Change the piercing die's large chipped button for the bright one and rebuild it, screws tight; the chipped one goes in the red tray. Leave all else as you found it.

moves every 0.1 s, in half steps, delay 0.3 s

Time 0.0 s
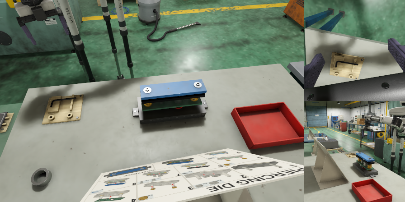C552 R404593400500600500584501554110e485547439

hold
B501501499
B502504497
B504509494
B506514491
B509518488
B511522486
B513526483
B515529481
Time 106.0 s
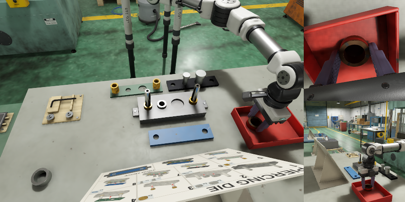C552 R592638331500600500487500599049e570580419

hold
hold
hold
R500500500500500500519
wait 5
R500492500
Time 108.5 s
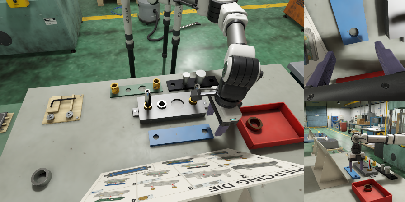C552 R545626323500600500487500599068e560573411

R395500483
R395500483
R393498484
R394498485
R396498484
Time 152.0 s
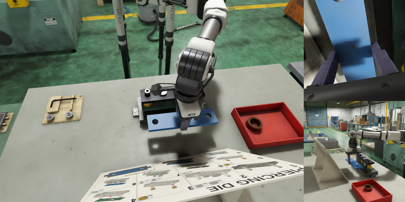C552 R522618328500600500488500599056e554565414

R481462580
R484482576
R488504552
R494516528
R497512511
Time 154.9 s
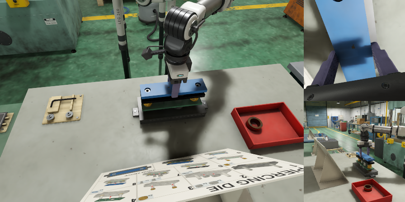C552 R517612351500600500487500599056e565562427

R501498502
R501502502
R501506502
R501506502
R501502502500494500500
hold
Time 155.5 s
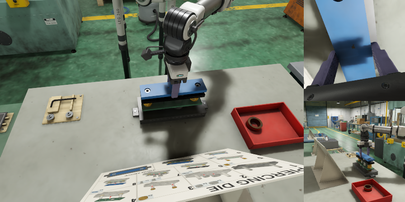C552 R517613351501600499486501599056e565562428

hold
R501504502500498500500
R501504502500500500500
R501504502500502500500
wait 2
R501512502500502500518
R501514502
R500516500
R500514500
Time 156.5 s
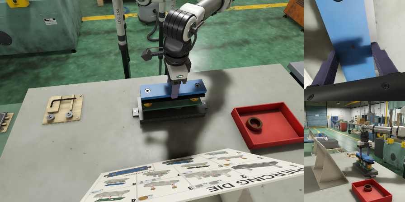C552 R517613351500600499486501599056e565562427

hold
hold
R500500500
hold
hold
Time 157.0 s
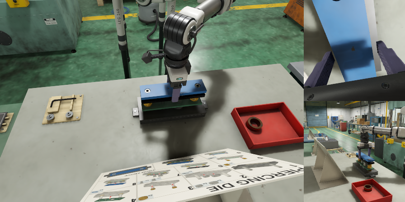C552 R517615352500600500487501599074e566563427

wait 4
R499502498
hold
hold
hold
R500474500
R497450499
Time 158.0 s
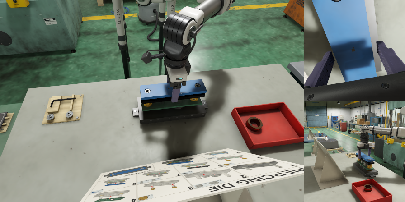C552 R517615351500600500487501599074e565563427

R480440498
R456446497500498500460
R425466492500496500460
R402488490500494500460
R389502489500494500500
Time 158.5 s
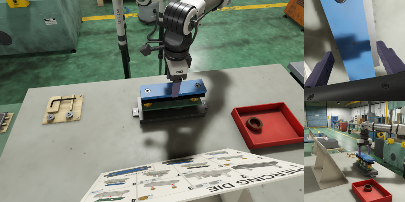C552 R514606351500600499487501599074e562558425

R388506490500494500462
R390512490500494500500
R390518490500494500500
R392526489498494501500
R395532490498494501500
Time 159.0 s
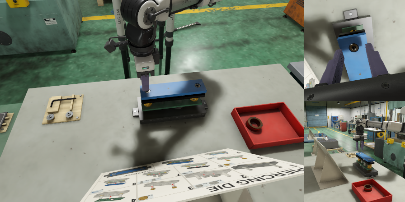C552 R487604348501600500482500598034e548555412

R396536492500494500500
R396536492500494500500
R395536490498494501500
R395536490498496501500
R395536490498496501500
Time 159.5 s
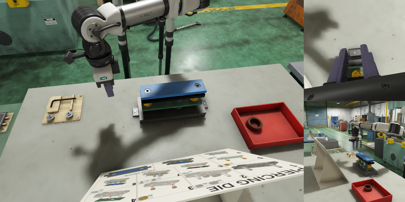C552 R459611346501600500476500597022e528558399

R398536490498494501500
R403540492498494501500
R413544493500496500500
R442548494
R472546496498498501500
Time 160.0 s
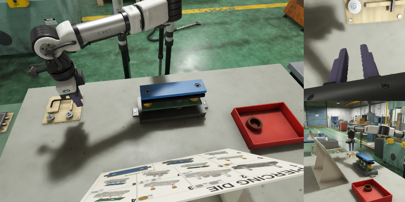C552 R431621343500600500471500596022e505564391

R492528498
hold
hold
hold
hold
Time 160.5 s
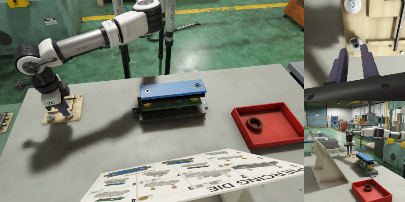C552 R420631342500600500469500595022e497569390

hold
R499512503
R499524506
R500528504
R501522502
R500514500
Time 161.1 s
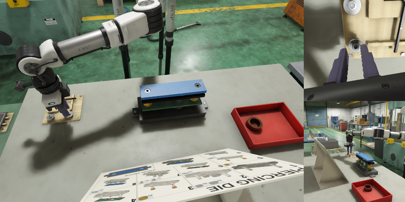C552 R420634343500600500469500595022e497570390

hold
hold
R500500500501502502486
hold
R500500500500500500500
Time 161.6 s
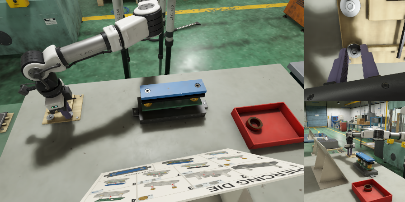C552 R420637343500600500469500595022e497572390

hold
hold
hold
hold
R500500500500500500497
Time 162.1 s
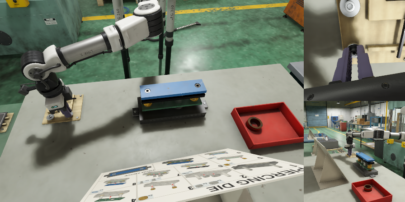C552 R420637343500600500470500595011e497572390

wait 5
R503474501
R510450501
R537434503
R567434506
R590442508
R600450509
R602454510e590480527
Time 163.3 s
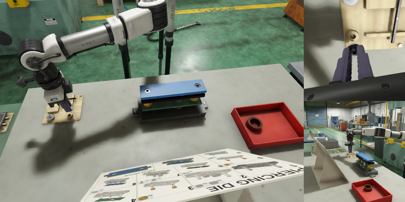C552 R428625343500600499470500595011e505565391

R605454510
R605454510
R605454510
R605456510
R604456508
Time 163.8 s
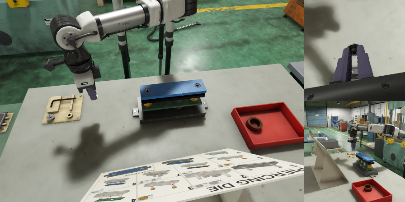C552 R455612346499600499470501595011e529559399

R607460509
R610464510
R610472510503498501500
R611480511
R612486510
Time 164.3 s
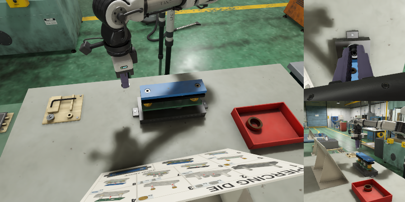C552 R486600349500600499470501595011e548554412

R614490509
R614494509
R614494509
R613494512
R608496511
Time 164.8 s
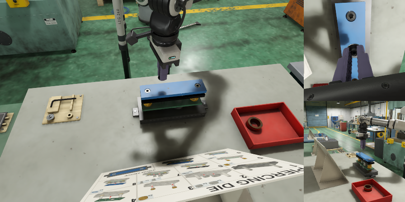C552 R513597352499600500469500595011e562554427

R585508508
R557518505
R527516502
hold
R500500500
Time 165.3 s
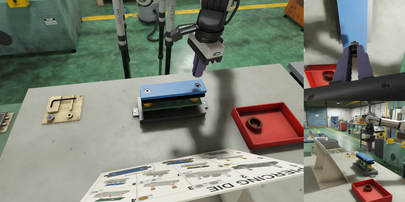C552 R538598354499600500469500595011e570557437

hold
R500502500
R500518500
R498534501499502498500
R500538500
R500532500
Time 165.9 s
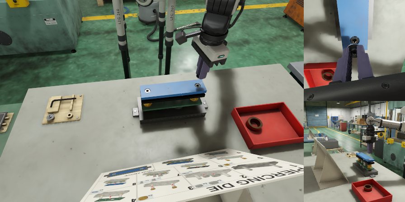C552 R539600354500600500469500595011e570558437

R500524500
R500518500500504500500
R500510500500524500500
R500504500500548500500
R500502500500572500500
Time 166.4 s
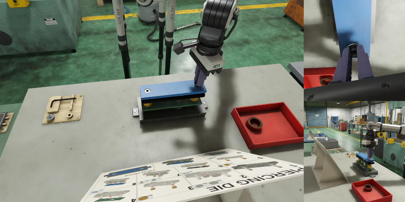C552 R539608354500600500471500596011e571561438

R500504500501588502500
R500504500501594502500
R499504498500592500500
R499504498500580500500
R499502498500564500500
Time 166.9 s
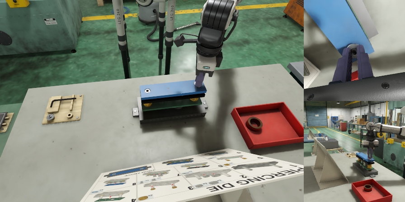C552 R539608354500600499535501594011e572564437

R499500498500538500500
R499498498
R499494498
R499492498
R499492498500502500500
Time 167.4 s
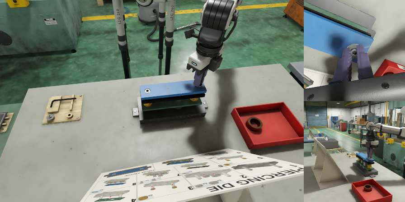C552 R539608354500600499573500568011e572566437

hold
hold
R500500500500500500500
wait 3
R500500500500500500511
hold
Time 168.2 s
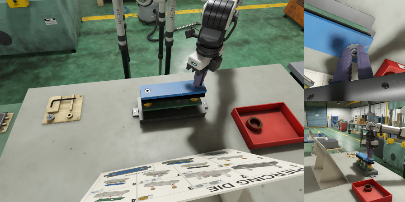C552 R539608354500600500574500567011e572566437

hold
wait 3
R498498501
R493484500500498500500
R482466497498494501500e491468496
R451470493498488501500e480452487
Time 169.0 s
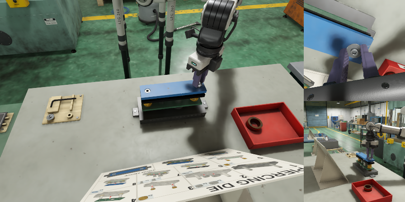C552 R539608354500600500574500567022e572566437

R419486491500480500500e471458473
R397498489502476499500e465474458
R394502488500474500500e462486450
R392500489500474500500
R393500491500474500500
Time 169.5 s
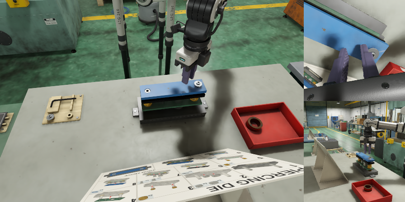C552 R523603353500600500564500577022e566557431

R392500489500474500500
R394502488498474501500e447502446
R394506488498476501500e446508447
R395512490500476500500
R395516490500474500500
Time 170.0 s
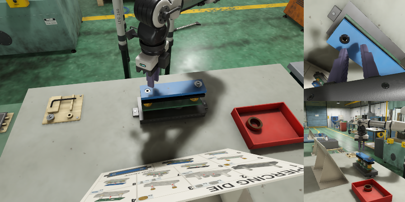C552 R494603350500600500544500590022e554555417

R395520490498474501500
R397524489498476501500
R398526490500476500500
R397528489500476500500
R397528489498476501500
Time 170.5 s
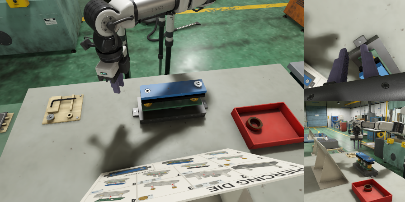C552 R467608347500600500522500598022e536556404

R398528490498476501500
R398528490498474501500
R397528489498474501500
R397528489498476501500
R398526490499476498500
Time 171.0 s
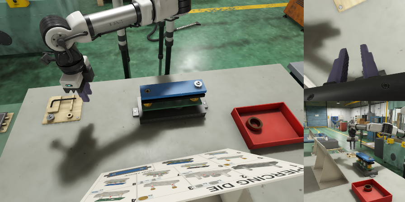C552 R436616344500600500496500600022e514559394

R398526490499476498500
R402530490498478501500
R412536491498480501500
R439540493498484501500
R469544496498492501500
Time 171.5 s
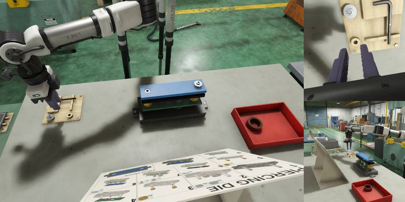C552 R409624341500600501475500597022e487565391

R491530496
R497512499
R500502500
hold
hold
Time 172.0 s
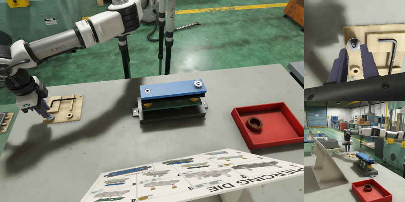C552 R403631340500600500470500595022e477570391

hold
R499512498
R499526498
R500530500
R500522500
R500512500
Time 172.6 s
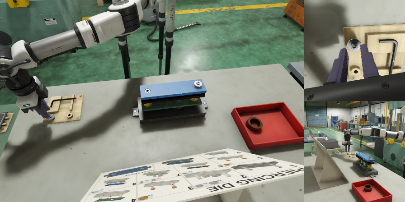C552 R403633340500600500470500595022e477571391

hold
hold
R502500499500498500486
hold
R500500500500500500500
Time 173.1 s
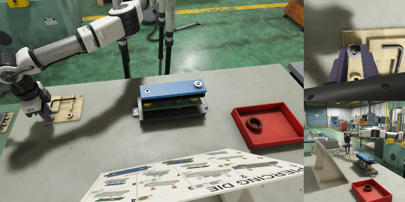C552 R403637340500600500470500595022e477573391

hold
hold
hold
hold
R500500500500500500496
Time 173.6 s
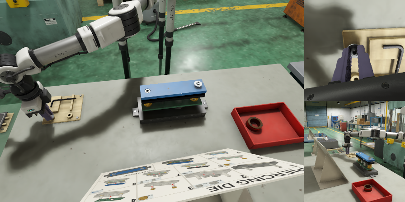C552 R403637340500600500469500595012e477573391

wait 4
R503476501
R510450501
R537436503
R564440505
R589448506
R600458509
R605462510
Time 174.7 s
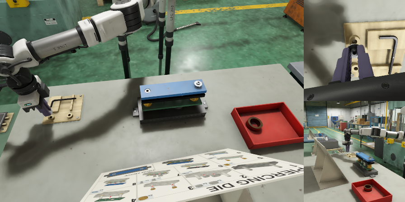C552 R408627340500600499469501595012e486566391

R605464510
R607464509
R607464509
R607462509
R605462510
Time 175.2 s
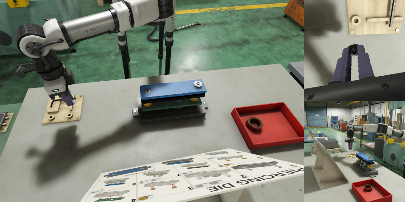C552 R437615343500600499469501595012e512558394

R605462510
R604464508
R606464507
R605464510
R605464510503500501500
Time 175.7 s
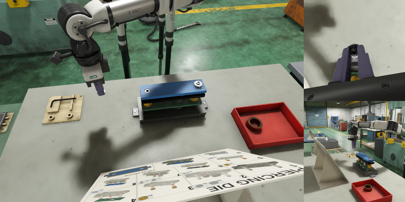C552 R463606346500600499469501595012e535552404

R601470508
R581488506
R554506504
R525510503
hold
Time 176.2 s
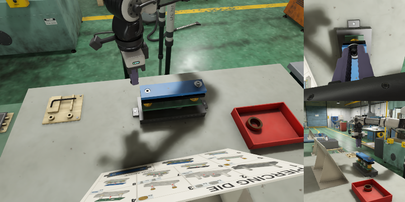C552 R490597348500600500470500595012e550550416

R500500500
hold
R500504500
R500520500
R500536500
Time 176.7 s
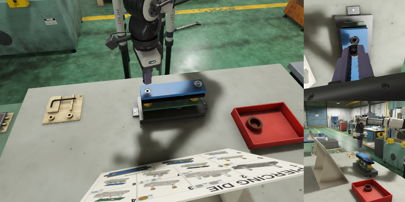C552 R495598348500600500470500595012e552550418

R499538498498502501500
R497532499
R498524501
R500518500500504500500
R502510499500524500500
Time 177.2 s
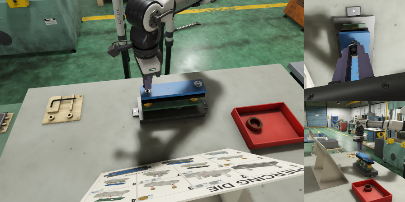C552 R495606348500600499470500596012e553554417

R500504500500548500500
R500502500500572500500
R500502500500588500500
R499502498500594500500
R499502498500592500500
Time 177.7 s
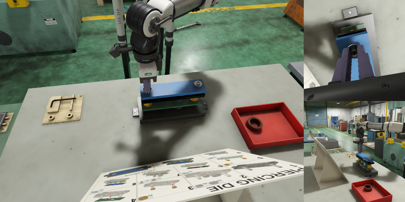C552 R495608349500600500502500600012e554557417

R499502498500580500500
R499502498500564500500
R499500498500538500500
R499498498
R499494498500504500500
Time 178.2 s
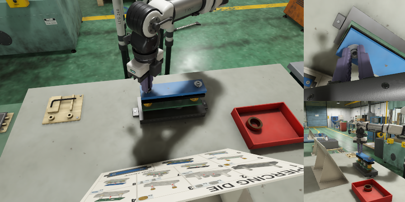C552 R495608349500600500569500572012e555561416

R499492498
hold
hold
R500500500500500500500
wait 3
R500500500500500500510
hold
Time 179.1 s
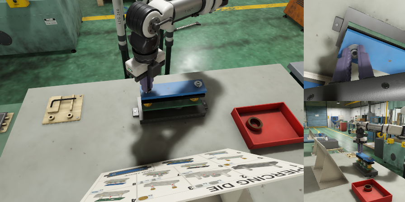C552 R495608349500600500574500567012e555561416

hold
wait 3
R500490500
R499466498498500501500
R484456501497496502491
R449470508493484504500
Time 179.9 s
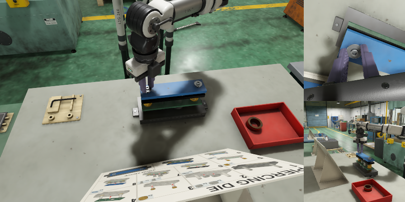C552 R495608349500600500574500567022e554561416

R417494514491474508500
R401512514487470510500
R397522517486470511500
R398526518486470511500
R398526518486470511500
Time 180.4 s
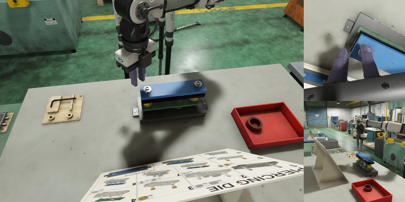C552 R483602350496600494564507576014e550557413

R399526515485470509500
R401526514484470508500
R402526516485468507500
R400526517484468505500
R400526517483470506500
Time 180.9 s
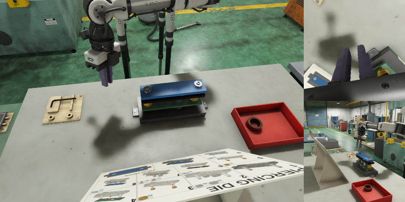C552 R456609355491597479540523589013e540556406

R402526516482470504500
R405526517483470503500
R405526517482470502500
R403526515482468502500
R412532514484472501500
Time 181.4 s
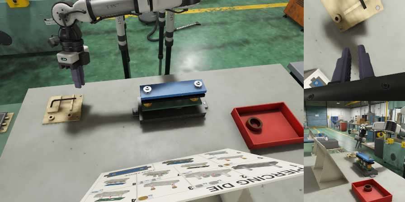C552 R429616359496593463512537592013e517553397

R433542513488478500500
R456550509491486501500
R477550505496492500500
R489542502
R497522499
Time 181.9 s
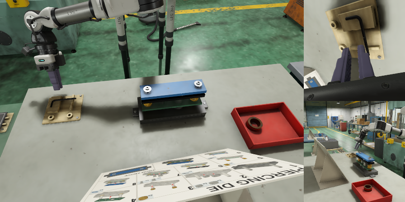C552 R407625363506587451490549587013e491556393

hold
hold
hold
R500500500
R504502500
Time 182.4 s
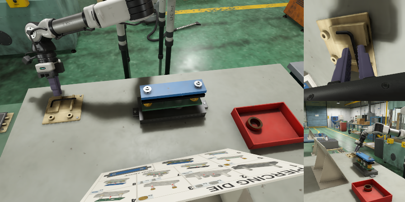C552 R405632363507587451488550586013e489559392

R509506499
R511506498
R510506496
R510506496497502499500
R511506498
R511506498500500500500
